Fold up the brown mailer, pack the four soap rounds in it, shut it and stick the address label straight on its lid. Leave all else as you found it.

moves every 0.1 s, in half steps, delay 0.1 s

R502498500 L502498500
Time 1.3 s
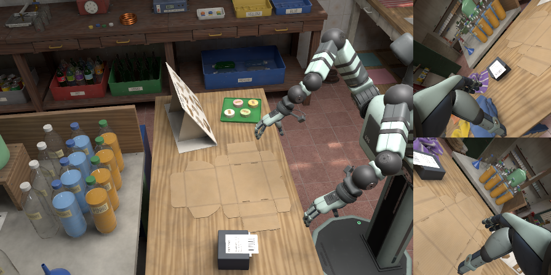C541 R551754538500600501401500488080t513490603i518589604m503590605r489590602e616679590 L578748430500600501599500513081t513510603i518411604m503411605r489410602e638674481

R502504500 L502504500
R502518500e498520500 L502518500e498520498
R502536502e498538500 L502536500e498538500
R502548502e496548500 L502546502e496548500
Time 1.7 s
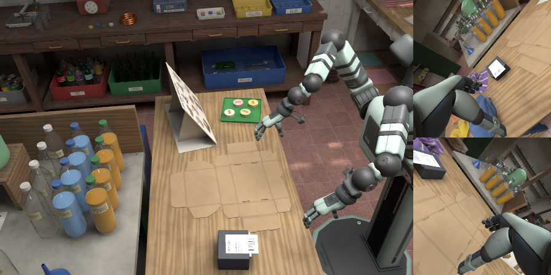C541 R551757538500600501401500488080t513490603i518589604m503590605r489590602e616680590 L578751430500600501599500513081t513510603i518411604m503411605r489410602e637675481

R502550500e494546498 L502550502e494546498
R502548500e496544498 L502548500e496544498
R502540500e498542498 L502542500e498542498
R504532500e502540500 L504532500e500542500
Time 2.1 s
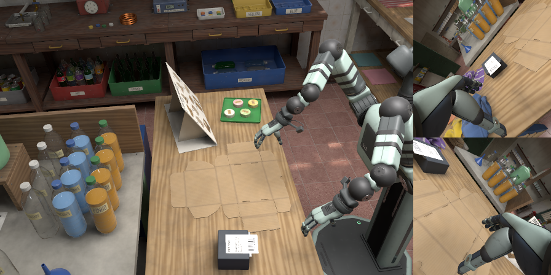C541 R551768538500600501401500488080t513490603i518589604m503590605r489590602e615690590 L578762430500600501599500513081t513510603i518411604m503411605r489410602e637685481

R504516500e504530500 L504516500e504532502
hold
hold
hold
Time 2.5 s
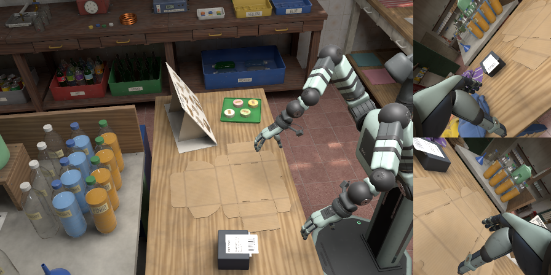C541 R551771538500600501401500488080t513490603i518589604m503590605r489590602e616696590 L578765430500600501599500513081t513510603i518411604m503411605r489410602e638691481

hold
hold
B499494498
B498480495
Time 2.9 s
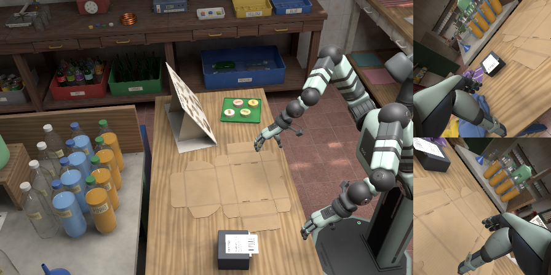C541 R551771538500600501401500488080t513490603i518589604m503590605r489590602e616696590 L578765430500600501599500513081t513510603i518411604m503411605r489410602e638691481

R502500506 B497465492
B496458490
L500494516 B496460490
B497472493
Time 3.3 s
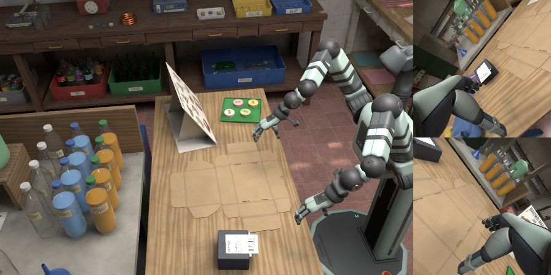C541 R551771557500600500400500491080t513490603i518589604m503590605r489590602e617696605 L575765448500600501599500510081t513510603i518411604m503411605r489410602e637691495

hold
hold
hold
hold
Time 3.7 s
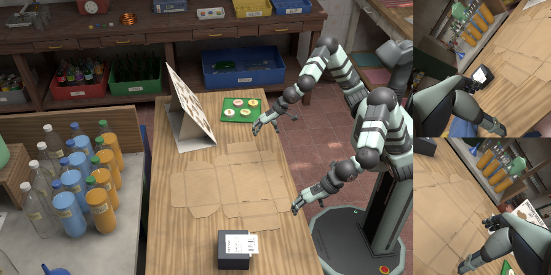C541 R551771561500600501400500491080t513490603i518589604m503590605r489590602e618696611 L575765452500600501600499510081t513510603i518411604m503411605r489410602e636691502

hold
hold
hold
hold
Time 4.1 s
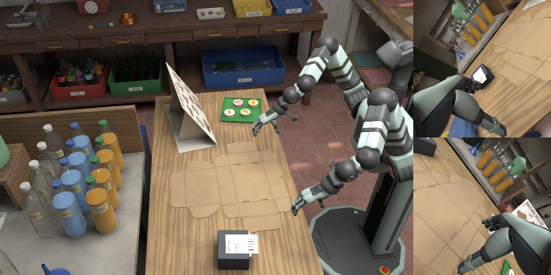C541 R551771562500600500400500491080t513490603i518589604m503590605r489590602e618696612 L575765454500600501600500509081t513510603i518411604m503411605r489410602e636691502

hold
hold
E502501
E513504
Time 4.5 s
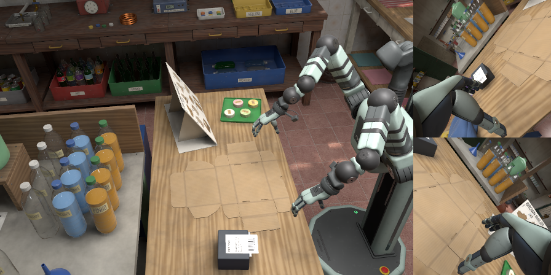C541 R551771562500600501400500491080t513490603i518589604m503590605r489590602e618696612 L575765453500600501600500510081t513510603i518411604m503411605r489410602e636691502

E524508
E525508
hold
hold
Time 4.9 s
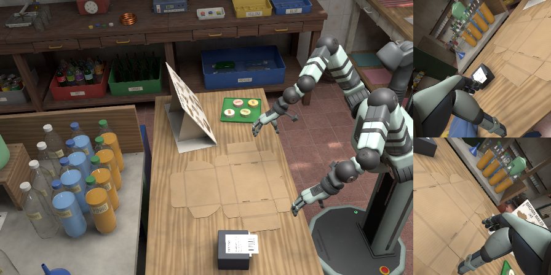C541 R551771562500600501400500491080t513490603i518589604m503590605r489590602e618696612 L575765453500600501600500510081t513510603i518411604m503411605r489410602e636691502

hold
hold
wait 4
L500504502
L498514502500498498500e494502495
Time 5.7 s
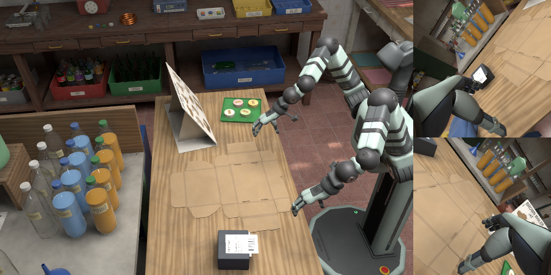C541 R551771562500600501400500491080t513490603i518589604m503590605r489590602e618696612 L575765453500600501600500510081t513510603i518411604m503411605r489410602e636691502

L494524503500496496500e493502491
L489534505501496494500e491502487
L487544509501494494500e487504485
L485552513501494492500e485506485
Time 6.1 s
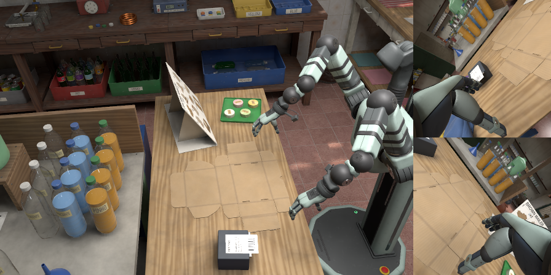C541 R551771562500600501400500491080t513490603i518589604m503590605r489590602e618696612 L573771454504600501599496512081t513510603i518411604m503411605r489410602e635691501

L486558517499494492500e484506482
L486562521497494492500e484506480
L487566527497494492500e482508478
L489566533495494491500e480510476
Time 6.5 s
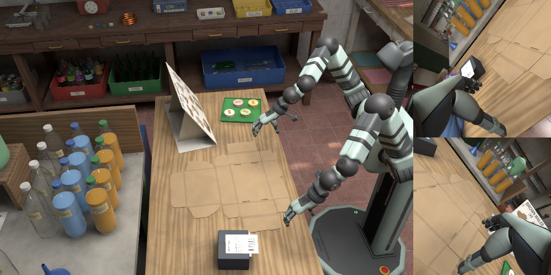C541 R551771562500600501400500491080t513490603i518589604m503590605r489590602e618696612 L569784458510599501598490517081t513510603i518411604m503411605r489410602e632692497

L490564539493494491500e480510474
L492558545493496493500e480512474
L493552552492498495500e480512474
L497542554490500497500e483512472
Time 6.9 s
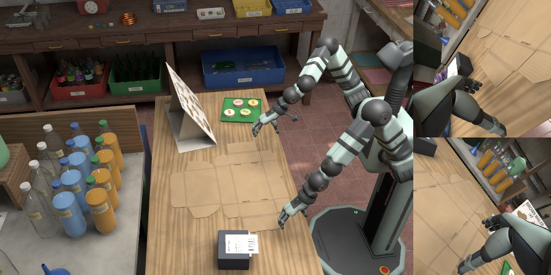C541 R551771562500600501400500491080t513490603i518589604m503590605r489590602e618696612 L567798466517599496597485521081t513510603i518411604m503411605r489410602e628694491

L497530558488500501500e483512472
L496518560488502503500e484514472
L496506560489504507500e484514472
L498498566493506509500e484514474
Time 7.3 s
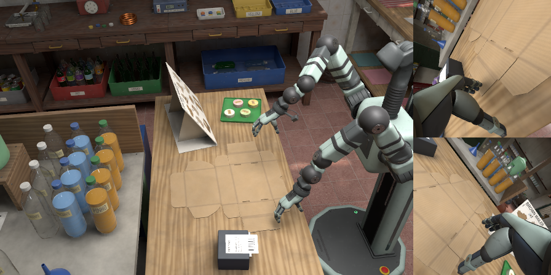C541 R551771562500600501400500491080t513490603i518589604m503590605r489590602e618696612 L566803479516598488597487521081t513510603i518411604m503411605r489410602e625696486

L501494576495510512500e482516476
L504494589501516512500e478522480
L507494597505520513500e476524482
L509490597509520513500e475524486
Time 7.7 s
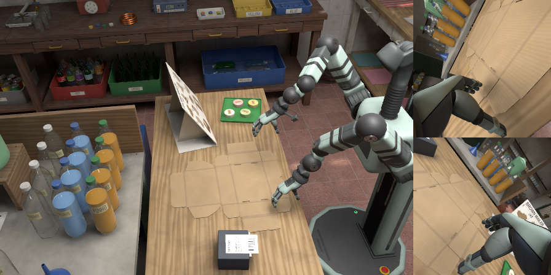C541 R551771562500600501400500491080t513490603i518589604m503590605r489590602e618696612 L565803496506599485599496512081t513510603i518411604m503411605r489410602e622699480

L512484591511520513500e477524486
L512478582511518513500e481522486
L511474571511516513500e483520486
L510472561511514513500e485518487
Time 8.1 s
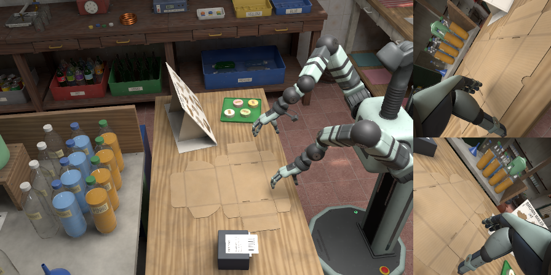C541 R551771562500600501400500491080t513490603i518589604m503590605r489590602e618696612 L566799514495600492600505499081t513510603i518411604m503411605r489410602e618704477

L509472551509512513500e487516489
L508474541509510511500e491514491
L507478531507506509500e491512491
L506482523505504507500e493510493
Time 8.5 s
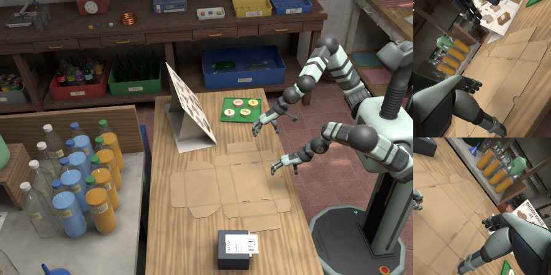C541 R551771562500600501400500491080t513490603i518589604m503590605r489590602e618696612 L567793525485599500599515491081t513510603i518411604m503411605r489410602e615707475

L505488514504504504500e494508495
hold
hold
hold
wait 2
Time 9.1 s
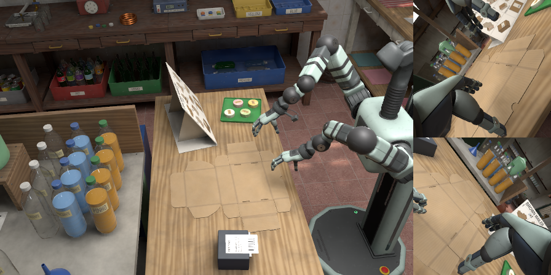C541 R551771562500600501400500491080t513490603i518589604m503590605r489590602e618696612 L568791528483598502598517489081t513510603i518411604m503411605r489410602e614708474

L504498500
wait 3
Rt506503501i500503499m500501500
Rt531522501i501508497m500508499r500503499
Rt549548489i503521488m500521494r499511496
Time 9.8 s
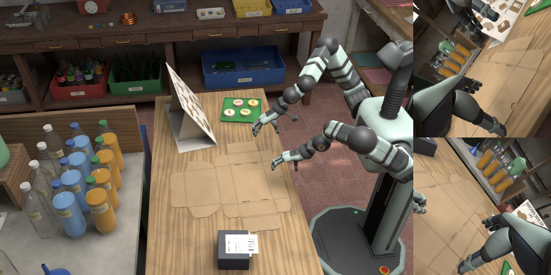C541 R551771562500600501400500491080t514490604i518590604m503590605r489590602e618696612 L568791528483598502598517489081t513510603i518411604m503411605r489410602e614708474

Rt542569472i504526481m500528489r497523487
Rt509575460i504523481m500525486r496526483
Rt489554469m500518487
Rt483529482i501504496m500508493r499508493
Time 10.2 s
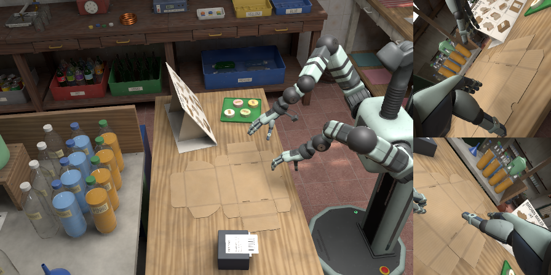C541 R551771562500600501400500491046t566557581i521614589m503618595r487611591e618696612 L568791528483598502598517489081t513510603i518411604m503411605r489410602e614708474

Ri501502498m501501499r500503497
Rt495499504i501494505m501479513r500491507
Rt493491511i502484512m501432512r502454518
Rt487485514i501478515m501413478r505419497
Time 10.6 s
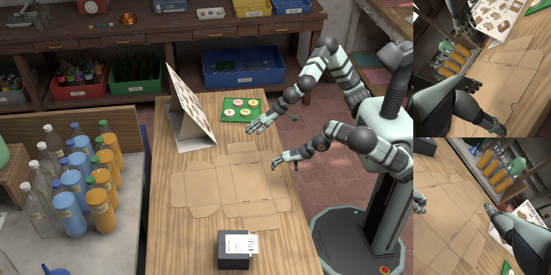C541 R551771562500600501400500491021t549585564i523617586m504621593r486618586e618696612 L568791528483598502598517489081t513510603i518411604m503411605r489410602e614708474

Rt482485510i501484510m500435454r506426461
Rt485490505m501473457r503459449
Rt491494502i500494503m500496481
Rm500500494
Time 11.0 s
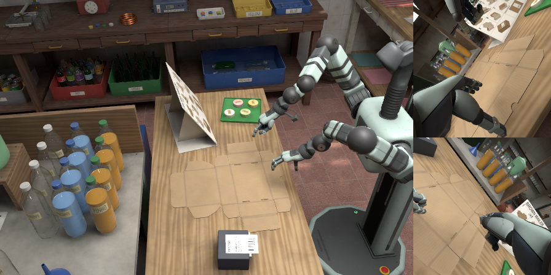C541 R551771562500600501400500491000t531569579i524596600m504534562r491531562e618696612 L568791528483598502598517489081t513510603i518411604m503411605r489410602e614708474

Rt499498501m500501495r500500496
Rt500498500 Lm500501500
Li498500500m500516499r500509501
Li497500500m500537488r500536496
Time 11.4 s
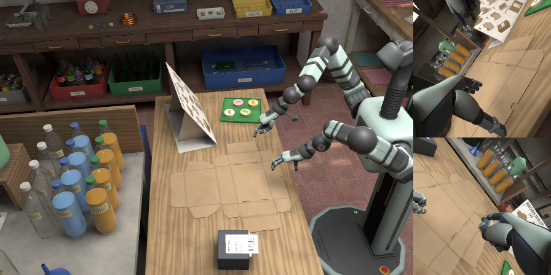C541 R551771562500600501400500491000t528566580i524592602m505534554r492531549e618696612 L568791528483598502598517489081t513510603i518411604m503411605r489410602e614708474

Li496500500m501547468r502554473
Li497500500m502535463r502544457
Lr502520462
Li499500500
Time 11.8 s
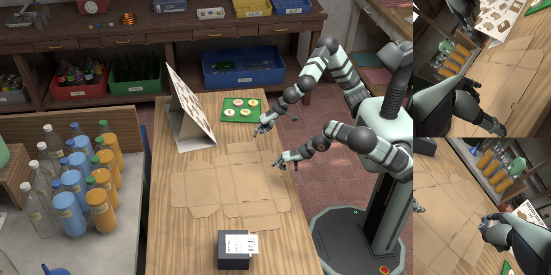C541 R551771562500600501400500491000t528565579i524592602m505534554r492531549e618696612 L568791528483598502598517489063t513510603i514411604m504459577r491464578e614708474

Lm500501494r500501494
Lm500500496r500500496
R494502495500490502500 Lm500500497
R483510490502476502500
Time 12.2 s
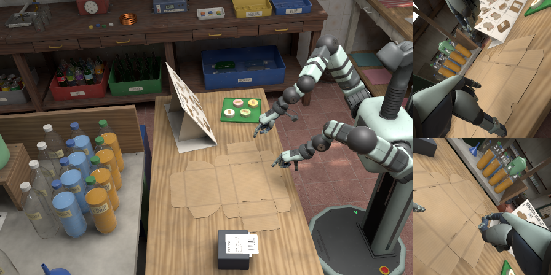C541 R551771562500600501400500491000t528565579i524592602m505534554r492531549e618696612 L568791528483598502598517489061t513511603i513411604m505463564r491467558e614708474

R475514488502468504500
R473516483502464504500
R475516484502462504500
R475516486502462504500
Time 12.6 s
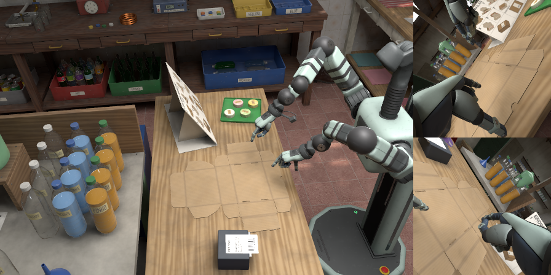C541 R546774559498600502405499470000t528565579i524592602m505534554r492531549e614699614 L568791528483599502598517489061t513511603i513411604m505464563r491467556e614708474

R475514486502464504500
R475516484502464504500
R475516484502464504500
R475516486502464504500
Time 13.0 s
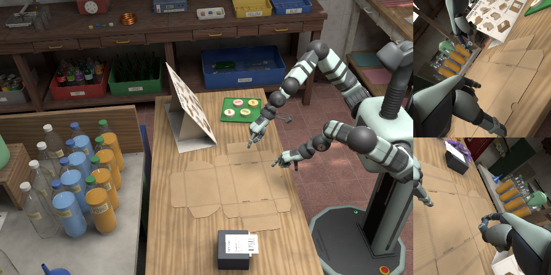C541 R540778556495600502417497445000t528565579i524592602m505534554r492531549e609704616 L568791528483598502598517489061t513511603i513411604m505464563r491467556e614708474

R475514486502464504500
R475516486502464504500
R475516484502464504500
R475516484502462504500
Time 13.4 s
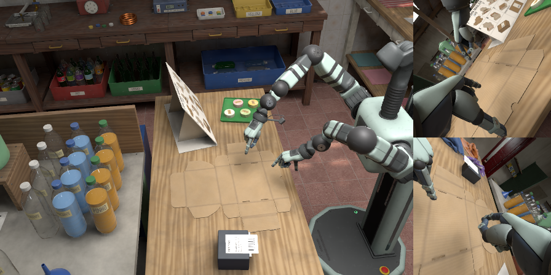C541 R534781553492600502434496425000t528565579i524592602m505534554r492531549e604709615 L568791528483598502598517489061t513511603i513411604m505464563r491467556e615708475

R475516484502462504500
R475516486502464504500
R475516486502464504500
R475516484502464504500
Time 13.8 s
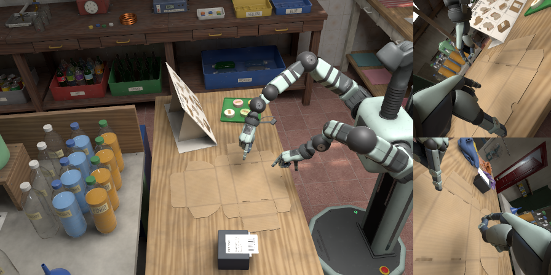C541 R528785549489599501458496409000t528565579i524592602m505534554r492531549e598715611 L568791528483598502598517489061t513511603i513411604m505464563r491467556e614708475

R473516485502464504500
R473516485502464504500
R483512488502474504500
R494504495
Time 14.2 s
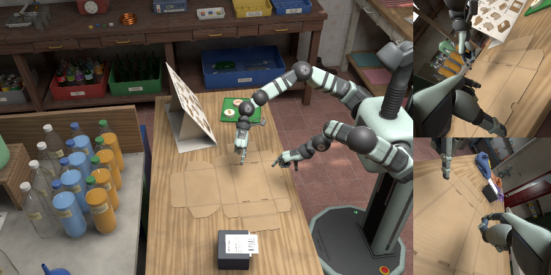C541 R522789546487599499484496401000t528565579i524592602m505534554r492531549e592724604 L568791528483598502598517489061t513511603i513411604m505464563r491467556e615708475

R502498500500498500500 L504498498
hold
hold
hold
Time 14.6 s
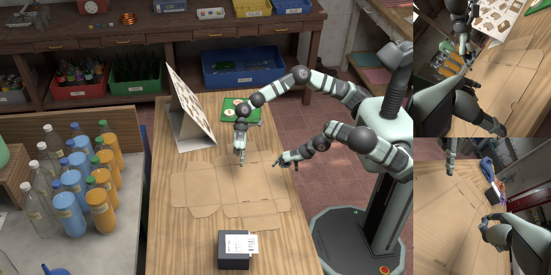C541 R521789545486599498489497401000t528565579i524592602m505534554r492531549e591726603 L568791527483598502598517489061t513511603i513411604m505464563r491467556e615708474

hold
hold
R504496500
hold
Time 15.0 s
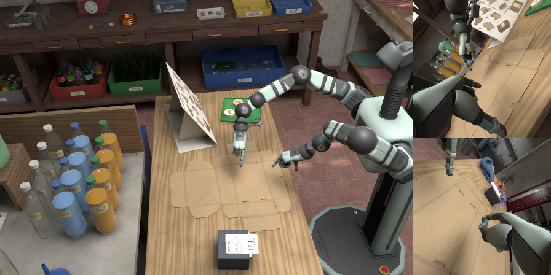C541 R521790545486599498489497401000t528565579i524592602m505534554r492531549e591726603 L568791527483598502598517489061t513511603i513411604m505464563r491467556e615708474

hold
R504504496 L502500500
R507534485 L502506500t500499500i500501500
R509566473500500502500 L500512498t500490503i500509503m500500499r500499499
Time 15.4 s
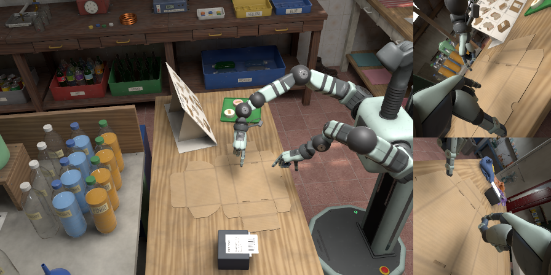C541 R521790545486599498489497401000t528565579i524592602m505534554r492531549e591726603 L568791527483598502598517489061t513511603i513411604m505464563r491467556e615708474

R509580469 L498514498t500499500i500501500
R509574473 L498516498t500498501i500502501
R505562484 L500514498t500497500i500502500
R505548494 L502514498t500489503i500509502m500500499r500500499
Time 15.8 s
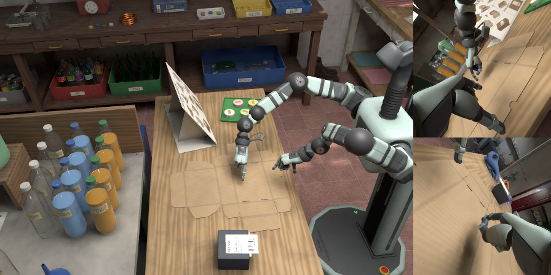C541 R522806539485599498489497401000t528565579i524592602m505534554r492531549e588733599 L567795527483599502598517489055t513507604i513416606m505464562r491466555e613709475

R504526500 L500514498t500501500i500499500m500500501r500500501
L500514498t500501499i500500498m500500501
R502498500 L500514498t500501498
L500514498t500497497i500502496
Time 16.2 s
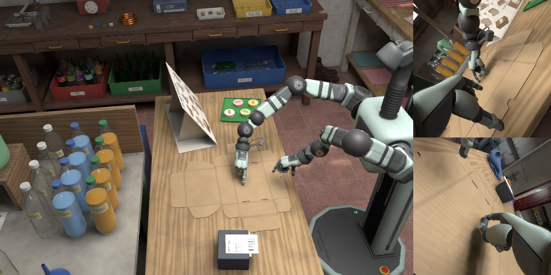C541 R523812539485599498489497401000t528565579i524592602m505534554r492531549e587736598 L567798526483599502598517489049t513503605i513420606m505464562r491466556e611711475

L498514498t500496495i500504494
L500516496t500494493i500504494
L500516496t500496494i500504494
L500514498t500496494i500504494
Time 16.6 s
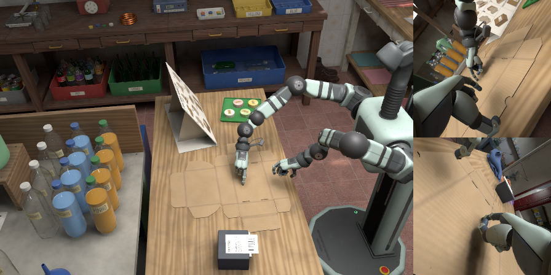C541 R522812539485599498489497401000t528565579i524592602m505534554r492531549e587736598 L566801526483599502598517489040t513497599i513425599m505464563r491466556e610713475

L500514498t500496493i500504494
L498514498t500495494i500504495
L498516498t500496496i500505497
L500522498t500495498i500505499
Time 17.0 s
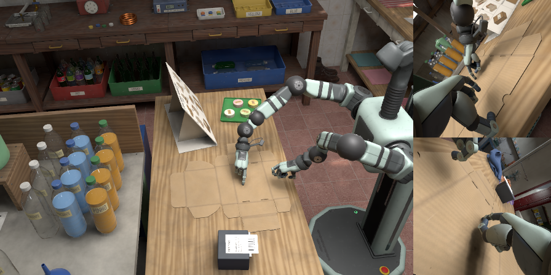C541 R523811539485599498489497401000t528565579i524592602m505534554r492531549e587736598 L566805525483599502598517489032t513491592i513430592m505464563r491466556e608716476

L502532500t500492499i501507499m500500499r500500499
L502538500t500499500i500501500m500500499
L502528500t500499500m500499500
Lt500501500m500500501e493516493
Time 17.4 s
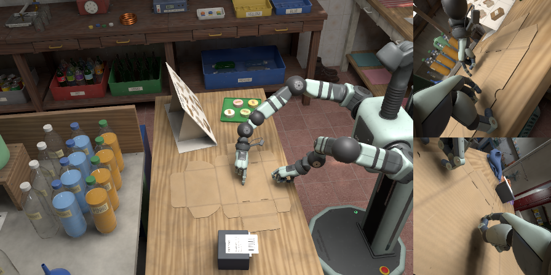C541 R522811539485599498489497401000t528565579i524592602m505534554r492531549e587736598 L565812525483599502598517489024t513486590i514435591m505463562r491466555e605720477

hold
hold
hold
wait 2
L502498502
